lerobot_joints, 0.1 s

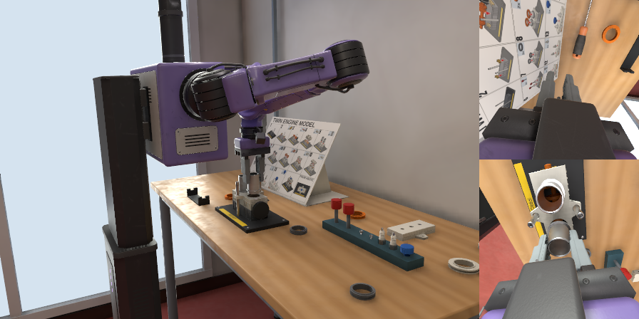R joints 105 29 70 140 -67 -85 45, 254 -52 133, 0 0 -100, 100 -2 0, 35. L joints 114 64 71 116 -45 -107 -8, 452 260 230, 0 0 -100, -100 4 0, 18. Torso joints 793. Base. Camera -274 -1070 416, 42 89 -19, 90 -44 -4
{"right_j1.pos": 104.5, "right_j2.pos": 29.0, "right_j3.pos": 69.8, "right_j4.pos": 140.3, "right_j5.pos": -67.1, "right_j6.pos": -85.5, "right_j7.pos": 45.2, "right_grip.pos": 37, "left_j1.pos": 114.0, "left_j2.pos": 64.3, "left_j3.pos": 71.5, "left_j4.pos": 115.6, "left_j5.pos": -45.4, "left_j6.pos": -107.3, "left_j7.pos": -8.4, "left_grip.pos": 19, "t1.pos": 793.3, "forward.pos": 0.0, "left.pos": 0.0, "turn_left.pos": 0.0}

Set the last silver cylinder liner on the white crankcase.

{"right_j1.pos": 104.2, "right_j2.pos": 28.4, "right_j3.pos": 69.3, "right_j4.pos": 139.9, "right_j5.pos": -67.5, "right_j6.pos": -85.5, "right_j7.pos": 45.2, "right_grip.pos": 0, "left_j1.pos": 114.1, "left_j2.pos": 64.4, "left_j3.pos": 71.5, "left_j4.pos": 115.7, "left_j5.pos": -45.4, "left_j6.pos": -107.4, "left_j7.pos": -8.4, "left_grip.pos": 19, "t1.pos": 793.3, "forward.pos": 0.2, "left.pos": 0.0, "turn_left.pos": 0.0}
